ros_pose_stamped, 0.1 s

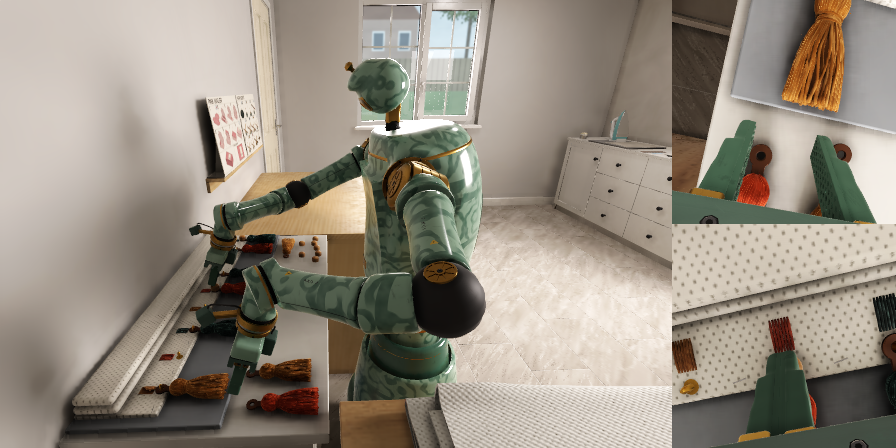R 599 36 836, 35 -1 -94, -1 -100 0, 0. L 441 408 851, 34 0 -94, 0 -100 0, 43. Base. Camera 272 896 1350, -3 -93 -37, -100 4 -1
right_pose: {position: {x: 0.5994, y: 0.0364, z: 0.8360}, orientation: {x: 0.984, y: -0.004, z: 0.176, w: 0.002}}
right_gripper: {position: 0.0000}
left_pose: {position: {x: 0.4411, y: 0.4083, z: 0.8509}, orientation: {x: -0.985, y: 0.002, z: -0.172, w: 0.001}}
left_gripper: {position: 0.0433}
base: {forward: 0.0000, left: 0.0000, turn_left: 0.000}

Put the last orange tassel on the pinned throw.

right_pose: {position: {x: 0.6016, y: 0.0366, z: 0.8337}, orientation: {x: 0.984, y: -0.004, z: 0.176, w: 0.002}}
right_gripper: {position: 0.0100}
left_pose: {position: {x: 0.4432, y: 0.4085, z: 0.8495}, orientation: {x: -0.985, y: 0.002, z: -0.172, w: 0.001}}
base: {forward: 0.0001, left: 0.0001, turn_left: 0.000}
